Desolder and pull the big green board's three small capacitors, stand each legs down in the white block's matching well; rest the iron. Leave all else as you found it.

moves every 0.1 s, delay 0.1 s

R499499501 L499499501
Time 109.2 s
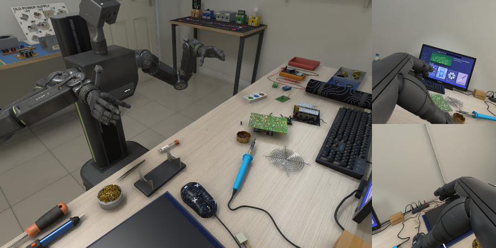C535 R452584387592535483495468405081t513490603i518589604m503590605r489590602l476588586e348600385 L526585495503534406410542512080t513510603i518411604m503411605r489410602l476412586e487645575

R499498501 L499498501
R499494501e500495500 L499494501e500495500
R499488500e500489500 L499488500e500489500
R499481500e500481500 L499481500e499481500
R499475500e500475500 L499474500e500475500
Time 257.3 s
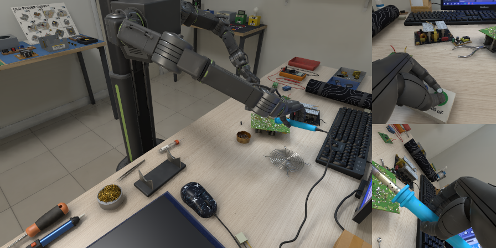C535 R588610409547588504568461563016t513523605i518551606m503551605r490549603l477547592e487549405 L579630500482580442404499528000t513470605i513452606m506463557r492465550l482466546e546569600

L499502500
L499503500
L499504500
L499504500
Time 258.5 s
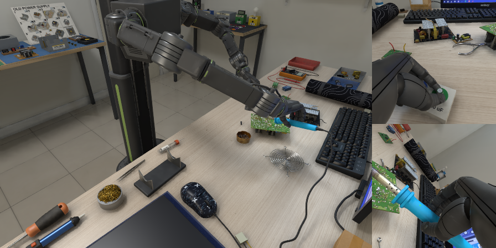C535 R588610409547588504568461563016t512523604i518551606m503551605r489550602l477547592e487549405 L579632500482580442404499528000t513470605i513452606m506463557r492465550l482466546e546570600

Lt500501500i500499500
Lt500502500i500498500
Lt500503500i500497500
Lt500506500i499493500m500500501r500500501l500500501
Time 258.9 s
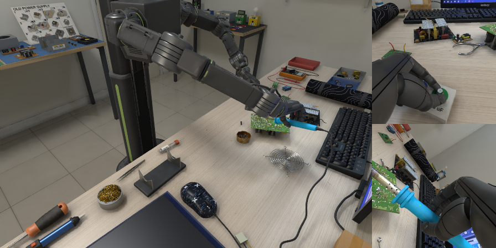C535 R588610409547588504568461563016t512523604i518551606m503551605r489550602l477547592e487549405 L579632500482580442404499528002t513471605i513451606m506463557r492465550l482466546e546570600

Lt499510499i499489499m500500502r500500502l500501502
Lt499509499i499490498m500501503r500500503
Lt499504500i499492499m500501503l501501502
Lt500499500i500498500m500500502l500500501
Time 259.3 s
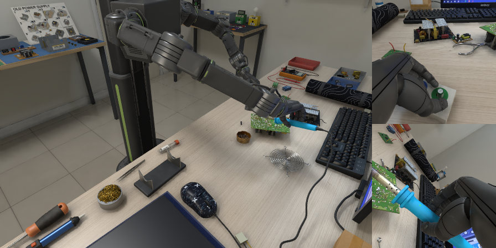C535 R588610409547588504568461563016t512523604i518551606m503551605r489550602l477547592e487549405 L579632500482580442404499528016t513481604i513440605m506464560r492466553l482467548e546570600

Li500502501m500499502r500500502l500500501
Lt500498500i500504501l500500501
Lt500498500i501500500r500501502l500500502
Lt500494499i500504499m500500499r499500500l501500500
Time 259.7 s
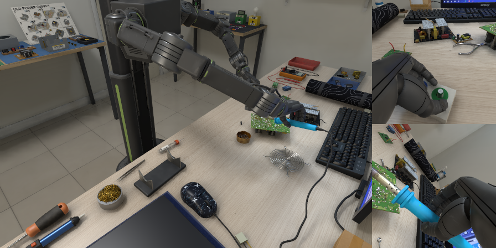C535 R588610409547588504568461563016t512523604i518551606m503551605r489550602l477547592e487549405 L579632500483580442404499528014t513479604i513440605m506463562r492466554l482467549e546570600

Lt500501500i500502500m499500500r500500501l500500501
Lt500501500
R497498500 Lm500500501
R491497498500502501500 L499496500
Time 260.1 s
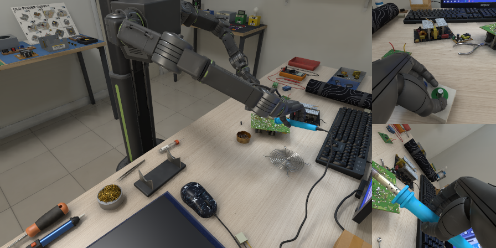C535 R588610409547588504568461563016t512523604i518551606m503551605r489550602l477547592e487549405 L579632500482580442404499528012t513478604i513443605m505463562r492466555l482467550e546570600

R483494495501505501500t500515496 L499491500
R471491491502509501500 L500485501500501500500
R460488488503512501500 L502481502501502500500t500503500i500497500
R452487486504515502500 L510478507502508499500
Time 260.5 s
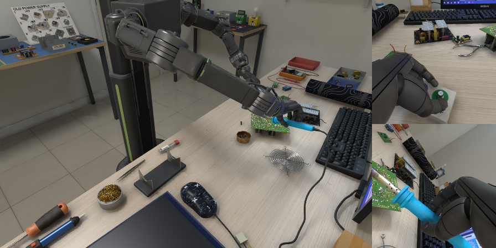C535 R584609407546589503571461559016t513523604i518551606m503551606r489550602l477547592e483546401 L579630500482580442404499528013t513478604i513442606m505463562r492466556l482467550e546569600

R449487486505517502500 L519477513503513498500t500503500
R450489486505517502500 L527477518504518498500
R451491487505517502500 L532477520504520497500
R450494486505518503500 L536476522504521496500
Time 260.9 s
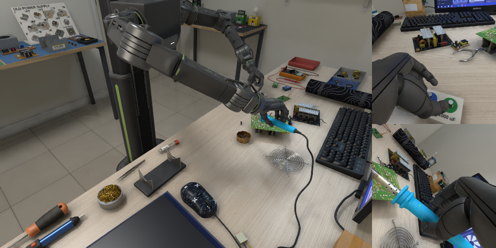C535 R567605402545589498582460542016t513523604i518551606m503551606r489550602l477547592e462540390 L585623504475582449409499542017t513482604i513440606m505463562r492466556l482467550e548558601

R447497484505520503500 L539474523504523496500
R444498483506522503500 L536474521503522496500
R442499483506523503500 L529477517502521497500
R441500483507523503500e439509497 L519483511501516498500
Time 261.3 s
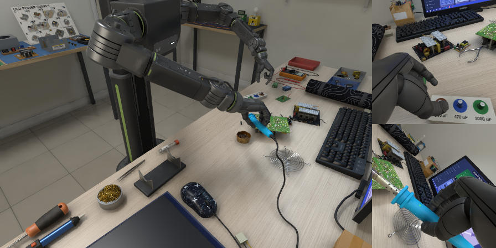C535 R551604397541591493590461520016t513523604i518551606m503551606r489550602l477547592e444539387 L597616512468586460421499561018t513482604i513440606m505463562r492466556l482467550e550554600

R440500482507524503500e437515501 L510490506
R440501482507524503500e438518505 L503495503
R440501481506524504500e439517509
R440501482506524504500
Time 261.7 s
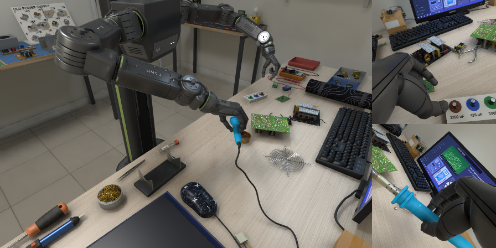C535 R535604391537592490592462497016t513523604i518551606m503551606r489550602l477547592e428543387 L600613514465586464428500570017t513482604i513440606m505463562r492466556l482467550e551554599

R440501482506524504500
R440501482506524503500
R441501481506524503500
R443502482506523503500
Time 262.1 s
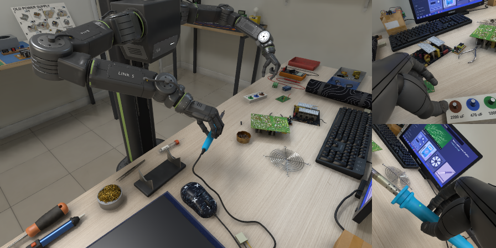C535 R516604385531594487589466470016t513523604i518551606m503551606r489550602l477547592e410547392 L600613514465586464428500570017t513482604i513440606m505463562r492466556l482467550e551555599

R446504482505521503500
R450507484505517503500
R455510486504514502500
R461513488503510502500
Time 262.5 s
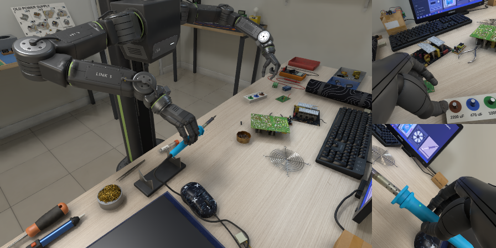C535 R498605380526596487581471449016t512523604i518551606m503551606r489550602l477547592e395551400 L600613514465586464428500570017t513482604i513440606m505463562r492466556l482467550e551555599

R466516490
R470519491500503501500
R473520491
R474521492
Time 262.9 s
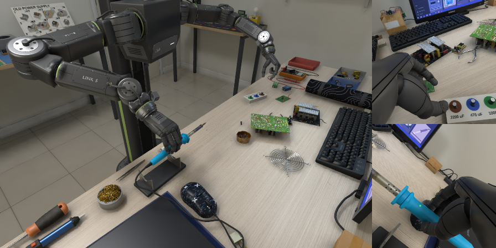C535 R487610376523596487576474441016t512523604i518551606m503551606r489551602l477547592e387552406 L600613514465587464428500570017t513482604i513440606m505463562r492466556l482467550e551555599

R474521493500501500500
R477519494
R480516495
R487510497
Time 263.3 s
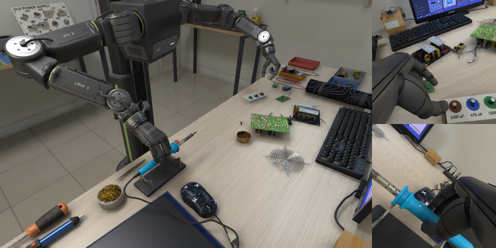C535 R479617373523596487576474440016t512523604i518551606m503551606r489551602l477547592e383553409 L600613514465587464428500570017t513482604i513440606m505463562r492466556l482467550e551555599

R492505498
hold
Rt501515496i499492497r501498499
R499500501
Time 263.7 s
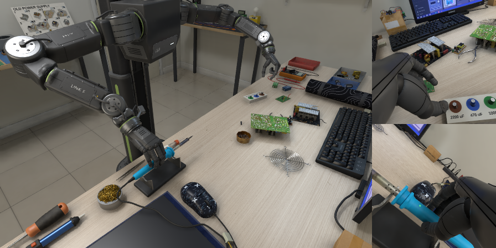C535 R476620372523596487576474440016t512523604i518551606m503551606r489551602l477547592e382553411 L600613514465587464428500570017t513482604i513440606m505463562r492466556l482467550e551555599

hold
hold
hold
hold
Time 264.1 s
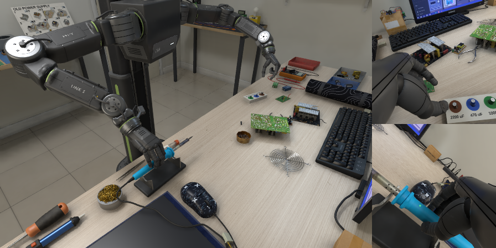C535 R476620372523596487576474440016t512523604i517551605m503551606r490551602l477547592e382553411 L600613514465587464428500570017t513482604i513440606m505463562r492466556l482467550e551555599

hold
R500499500 L500500501
Rm500496498r500499500
hold
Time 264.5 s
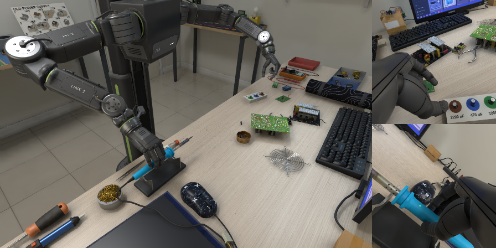C535 R476620372523596487576474440016t512523604i517551605m503551606r490551602l477547592e382553411 L600613514465587464428500570017t513482604i513440606m505463562r492466556l482467550e551555599

R500499500 L499499501
hold
hold
hold
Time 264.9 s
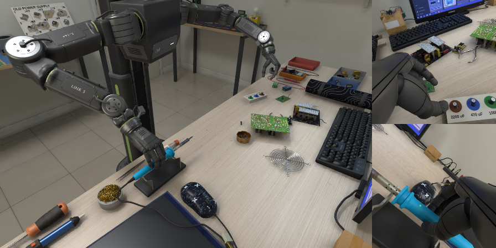C535 R476620372523596487576474440015t512523604i517551605m503551605r490551603l477547592e382553411 L600613514465587464428500570017t513482604i513440606m505463562r492466556l482467550e551555599

R499502501
R500505501500501500500
R500509502
R500512502501502500500
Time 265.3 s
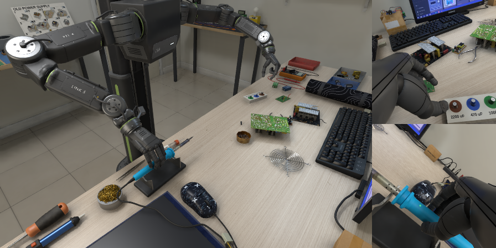C535 R476621372523596487576474440015t512523604i517551605m503551605r490551603l477547592e382554410 L600613514465587464428500570017t513482604i513440606m505463562r492466556l482467550e551555599

R500513502501502500500
R500513502
R500510502500501500500e505503496
R499509502e504500496
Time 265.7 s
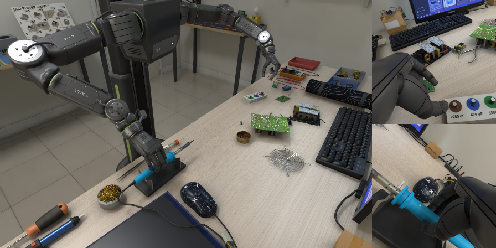C535 R476625372523597487574474438015t512523604i517551605m503551605r490551603l477547592e384556410 L600613514465587464428500570017t513482604i513440606m505463562r492466556l482467550e551555599

R499506501e504498496
R499505501e504497496
Re503498497
hold
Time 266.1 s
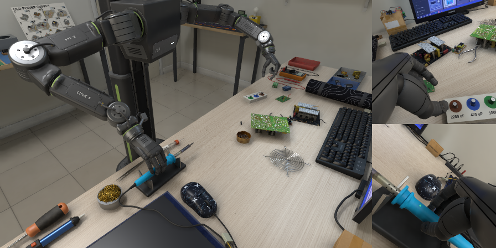C535 R476627373522597487574474438015t512523604i517551605m503551605r490551603l477547592e385556409 L600613514465587464428500570017t513482604i513440606m505463562r492466556l482467550e551555599

hold
hold
Rt502511497i500494498m501497499
Rt501504499i500498499m500499499r500499500
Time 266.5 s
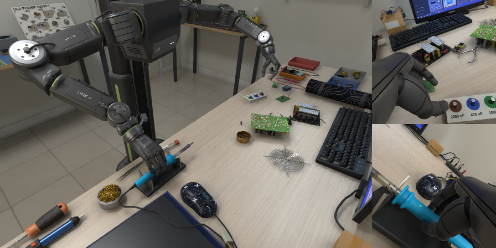C535 R476628373522597487574474438015t512523604i517551605m503551605r490551603l477547592e385556408 L600613514465587464428500570017t513482604i513440606m505463562r492466556l482467550e551555599

Rt500499500i500501500m500501500r500501500l500501500
Ri500501500r500502500l500502500
Rt500499500i500502500m500502500r500503500l500503500
Rt500498500i500503500m500503500r500503500l500503500
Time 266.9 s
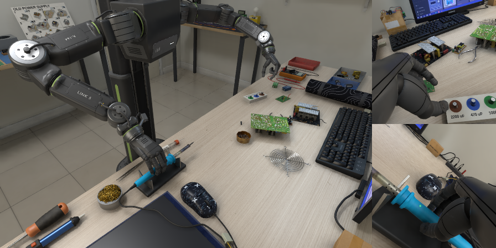C535 R476628373522597487574474438019t513521605i517552605m503552605r490552603l477548592e385556408 L600613514465587464428500570017t513482604i513440606m505463562r492466556l482467550e551555599

Rt500495500i500507500m500508500r500507500l500507500
Rt500489499i500512500m500512500r500512500l500516500
Rt500490500i500511500m500511500r500512500
Rt500496500i500508500l500511500
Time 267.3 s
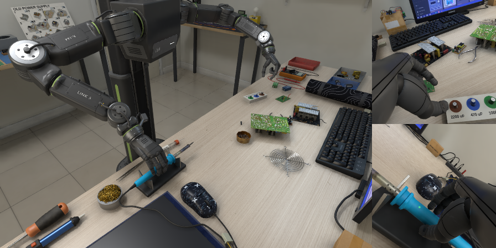C535 R476628373522597487574474438035t513514604i517561605m503562605r490562603l477560592e385556408 L600613514465587464428500570017t513482604i513440606m505463562r492466556l482467550e551554599

Rm500503500l500506500
hold
hold
hold
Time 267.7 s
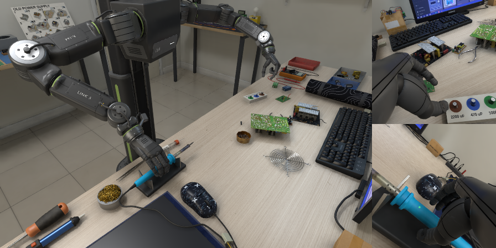C535 R476628373522597487574474438042t513512604i517567605m503566605r490567603l477569592e385556408 L600613514465587464428500570017t513482604i513440606m505463562r492466556l482467550e551554599

R498495501
R497490502
R495484503
R494478503
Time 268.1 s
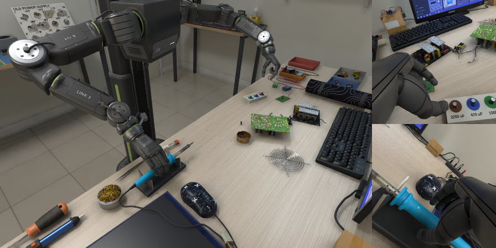C535 R476627373522597487574474438042t513512605i517567605m503566605r490567603l477569592e384555409 L600613514465587464428500570017t513482604i513440606m505463562r492466556l482467550e551554599

R492473505
R490470507
R486466511
R483462515
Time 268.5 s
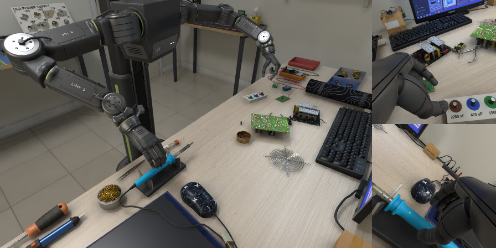C535 R474618374522597487574474438042t513512605i517567605m503566605r490567603l477569592e379549413 L600613514465587464428500570017t513482604i513440606m505463562r492466556l482467550e551555599

R479458518
R478456520
R479461518
R483468515500500500500
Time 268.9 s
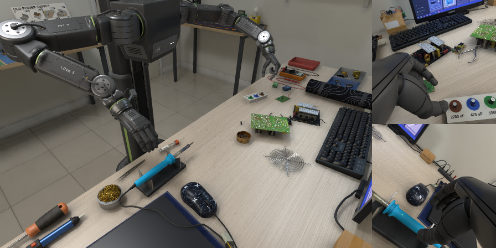C535 R467605380522597487574474438042t513512605i517567605m503566605r490567603l477569592e373540423 L600613514465587464428500570017t513482604i513440606m505463562r492466556l482467550e551555599

R489480509
hold
hold
hold
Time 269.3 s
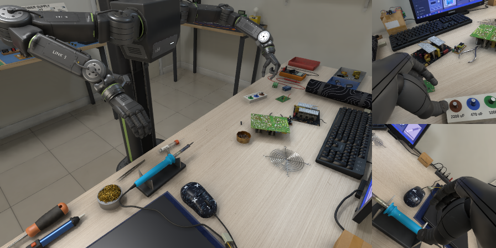C535 R464599383522597486574474438042t513512605i517567605m503566605r490567603l477569592e371535426 L600613514465586464428500570017t513482604i513440606m505463562r492466556l482467550e551555599

R499499501
hold
hold
hold
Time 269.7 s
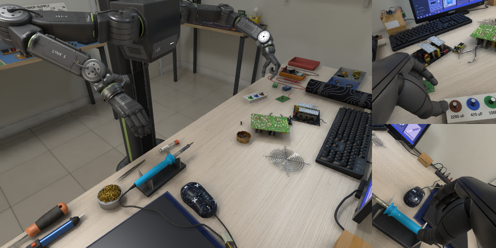C535 R464598383522597487574474438042t513512605i517567605m503566605r490567603l477569592e371535427 L600613514465587464428500570017t513482604i513440606m505463562r492466556l482467550e551555599

hold
hold
hold
hold
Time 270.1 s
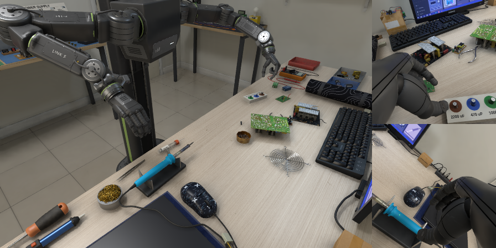C535 R464598383522597487574474438042t513512605i517567605m503566605r490567603l477569592e371535427 L600613514465587464428500570017t513482604i513440606m505463562r492466556l482467550e551555599

hold
hold
hold
hold
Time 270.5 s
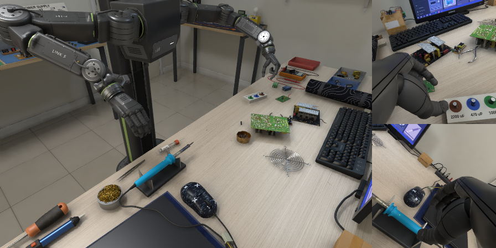C535 R464598383522597487574474438042t513512605i517567605m503566605r490567603l477569592e371535427 L600613514465587464428500570017t513482604i513440606m505463562r492466556l482467550e551555599

hold
hold
hold
hold
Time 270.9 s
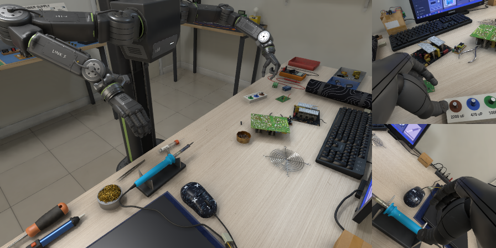C535 R464598383522597487574474438042t513512605i517567605m503566605r490567603l477569592e371535427 L600613514465587464428500570017t513482604i513440606m505463562r492466556l482467550e551555599

done
